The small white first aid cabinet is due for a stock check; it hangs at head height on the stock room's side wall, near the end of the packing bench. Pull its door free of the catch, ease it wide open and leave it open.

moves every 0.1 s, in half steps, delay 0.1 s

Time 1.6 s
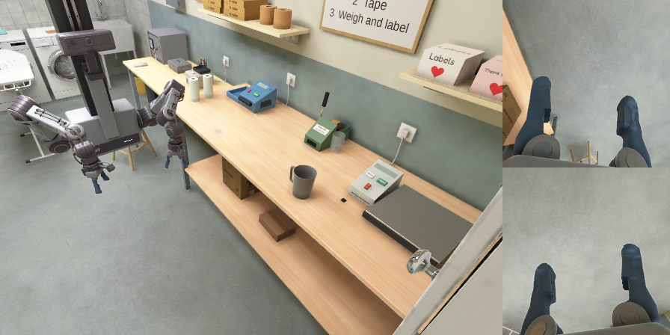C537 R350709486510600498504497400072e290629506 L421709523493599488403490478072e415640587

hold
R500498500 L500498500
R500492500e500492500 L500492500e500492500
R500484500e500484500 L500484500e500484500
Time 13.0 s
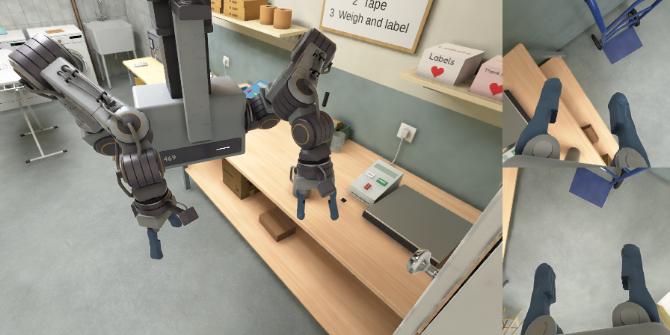C537 R464625350509600495476497403072e412545386 L543611357518594471405525520052e542548430

L502438455475522459500
L503438453475520459500
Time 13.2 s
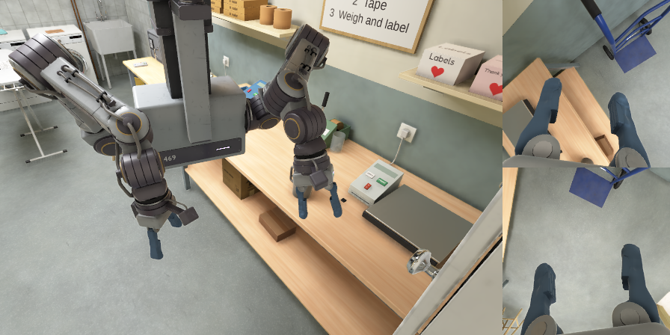C537 R464625350509600495476497403072e412545386 L543606353527589463410537523052e538546430

L503438453474520457500
L504438450472520458500
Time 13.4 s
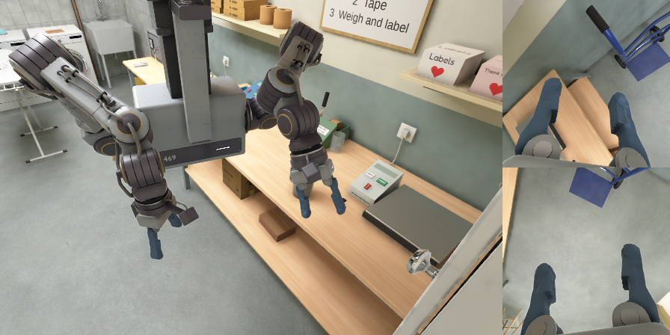C537 R464625350509600495476497403072e412545386 L543601350534583456416548526052e535545431

L506438449472520458500
L505440447473520459500
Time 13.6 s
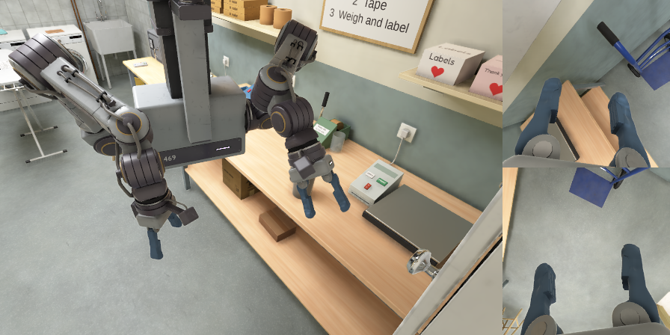C537 R464625350509600495476497403072e412545386 L543596346540576448424559526052e531544431

L507442447475520459500
L508444444475522459500
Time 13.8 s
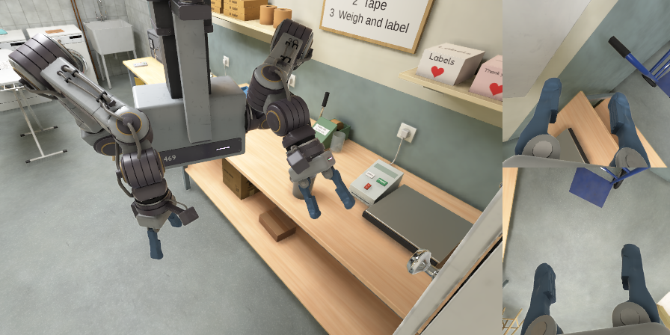C537 R464625350509600495476497403072e412545386 L544591342545567441432569525052e529544431

L510446443474522457500
L511448441474522457500
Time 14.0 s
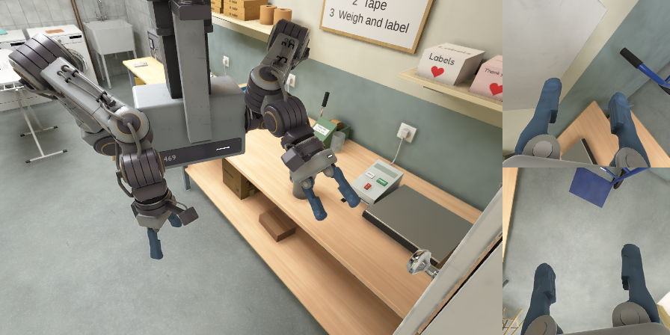C537 R464625350509600495476497403072e412545386 L545587337549557434442577524052e527544430

L513452440474520457500
L514456439472520458500
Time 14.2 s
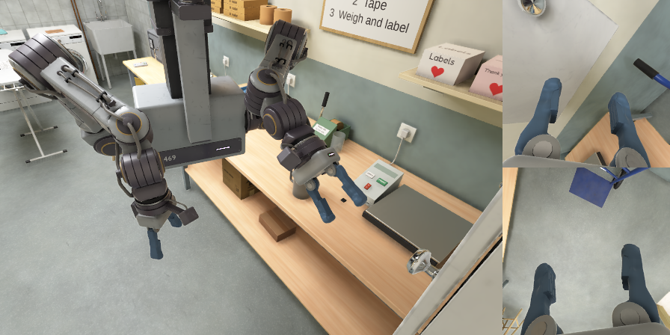C537 R464625350509600495476497403072e412545386 L545583333551547428452585522052e526544429

L516460438472522458500
L517466435473522459500
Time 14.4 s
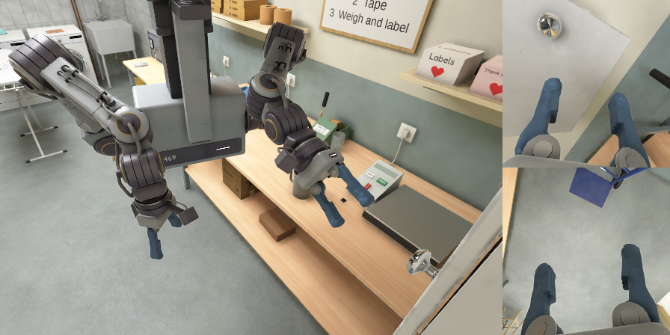C537 R464625350509600495476497403072e412545386 L546579328552536422464591518052e525545427

L521472434475522459500
L523478433474522457500
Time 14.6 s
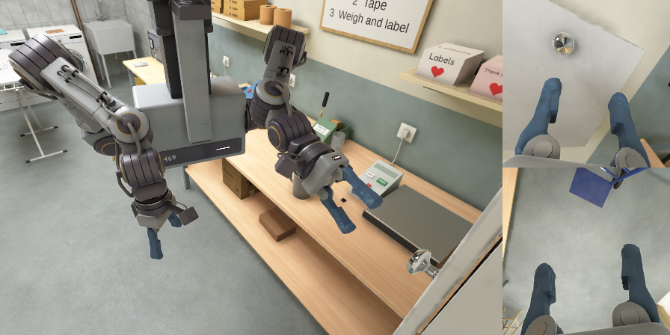C537 R464625350509600495476497403072e412545386 L548576323550525417475596513052e525546425

L524484437475520459500
L519490454480514470500
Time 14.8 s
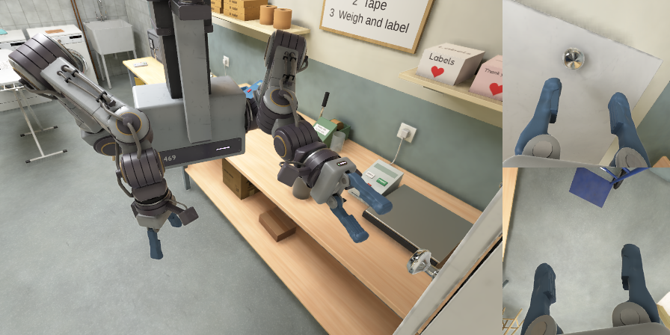C537 R464625350509600495476497403072e412545386 L549574318547514413487599508052e526548422

hold
L505498491495504493500
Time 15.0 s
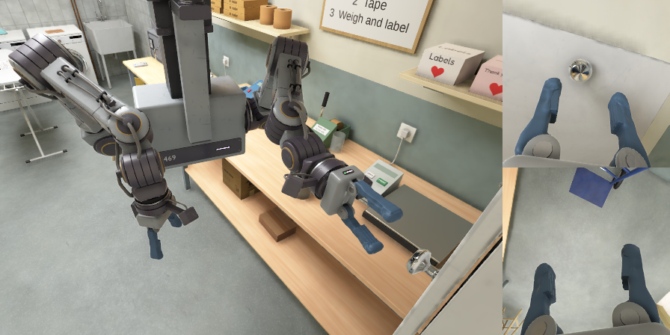C537 R464625350509600495476497403072e412545386 L551573313544503410497600502052e527550419

L501500497
hold
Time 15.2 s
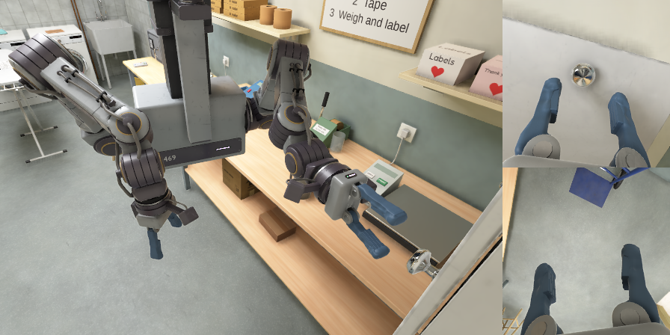C537 R464625350509600495476497403072e412545386 L552572312543500410500600500052e527551418

hold
L514498476
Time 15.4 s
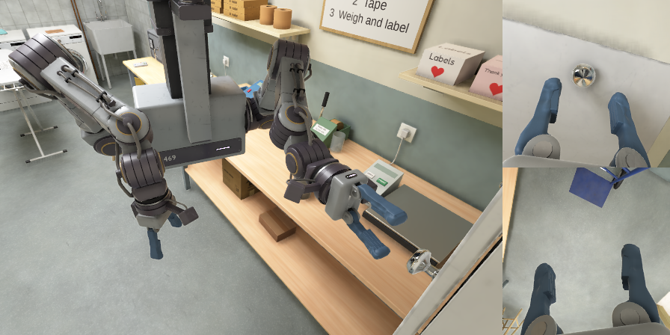C537 R464625350509600495476497403072e412545386 L552572312543500410500600500052e527551418

L525496454
L533496437
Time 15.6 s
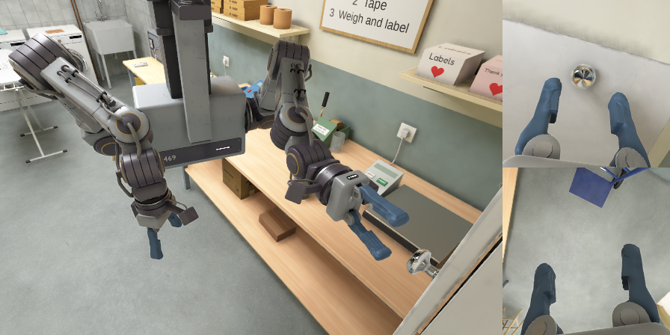C537 R464625350509600495476497403072e412545386 L552572310543500410500600500052e527551418

L531496436
L524498450
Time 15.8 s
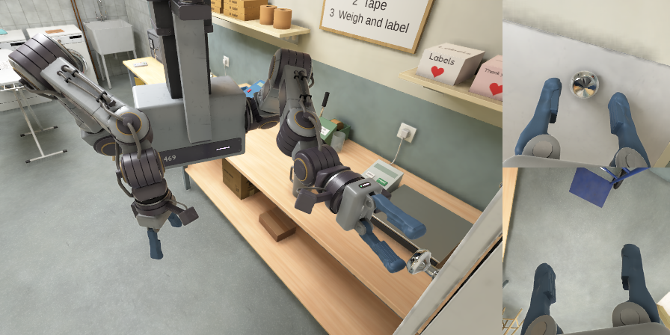C537 R464625350509600495476497403072e412545386 L555572305543500410500600500052e528555414

L517500464500502500460
L510500478500502500460
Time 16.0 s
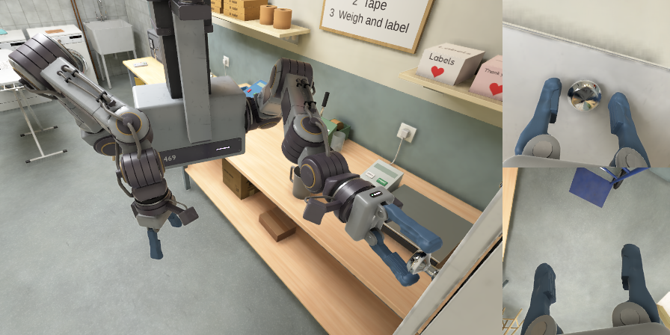C537 R464625350509600495476497403072e412545386 L557572301543500410500600500052e529559411

L506500489500500500460
hold
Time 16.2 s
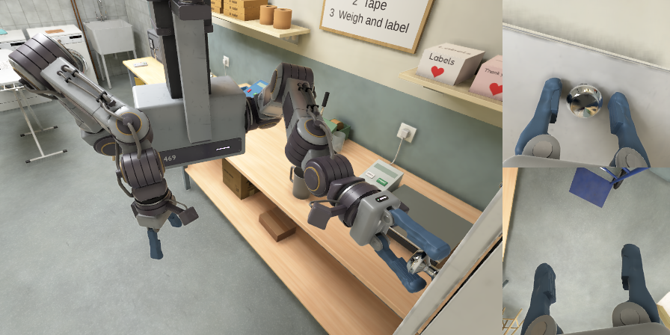C537 R464625350509600495476497403072e412545386 L558572299542500409500600500049e529561409

L501500497500500500460
L500500500500500500463
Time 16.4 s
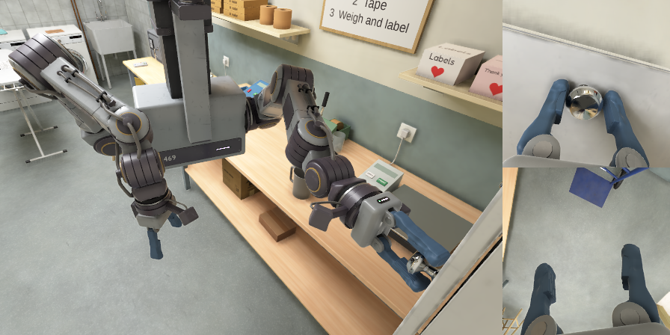C537 R464625350509600495476497403072e412545386 L558572299543500409500600500033e529561409

L500504500500500500500
hold
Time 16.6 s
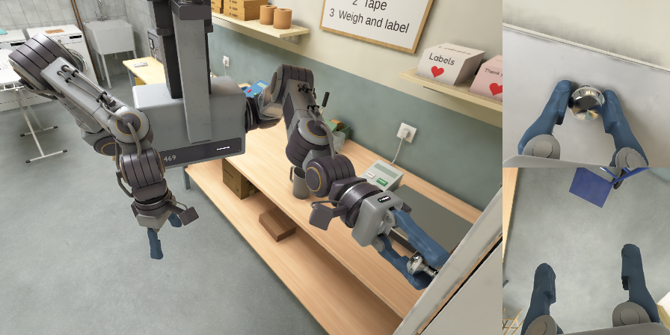C537 R464625350509600495476497403072e412545386 L558571299542500409500600500029e529561409

hold
hold
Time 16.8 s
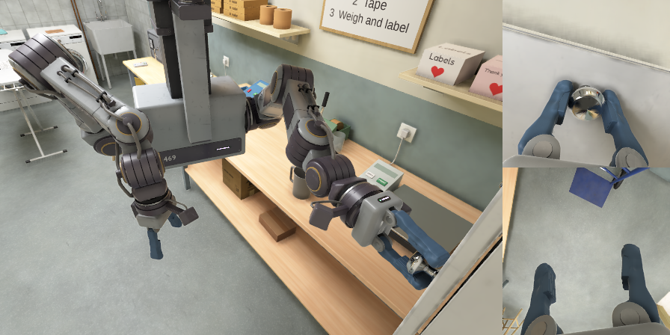C537 R464625350509600495476497403072e412545386 L558571299542500409500600500029e529561409

hold
L496502506500502500500
L492500512500504500500
